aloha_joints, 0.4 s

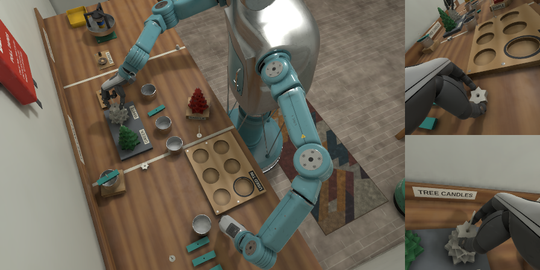R joints 85 6 -75 74 34 -71 97, 659 58 96, 14 43 -89, 95 -32 0, 19, tips 16 22 124, 15 67 125, 7 44 63. L joints 68 92 -85 60 145 -78 -93, 328 597 17, -17 -14 -98, -65 76 0, 21, tips 15 -22 124, 15 -71 125, 6 -43 74. Torso joints 222. Base. Camera 473 770 1017, -11 -47 -87, -97 24 0
[1.184, 1.602, -1.486, 1.047, 2.537, -1.359, -1.628, 0.21, 0.015, -0.022, 0.124, 0.015, -0.071, 0.125, 0.006, -0.043, 0.074, 1.475, 0.103, -1.306, 1.295, 0.588, -1.233, 1.686, 0.19, 0.016, 0.022, 0.124, 0.015, 0.067, 0.125, 0.007, 0.044, 0.063, 0.222, 0.000, 0.000, 0.000]

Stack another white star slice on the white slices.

[1.185, 1.602, -1.486, 1.047, 2.537, -1.359, -1.628, 0.13, 0.015, -0.026, 0.124, 0.016, -0.064, 0.126, 0.006, -0.044, 0.074, 1.475, 0.103, -1.306, 1.295, 0.588, -1.233, 1.686, 0.25, 0.016, 0.018, 0.124, 0.015, 0.072, 0.126, 0.007, 0.044, 0.063, 0.222, 0.000, 0.000, 0.000]
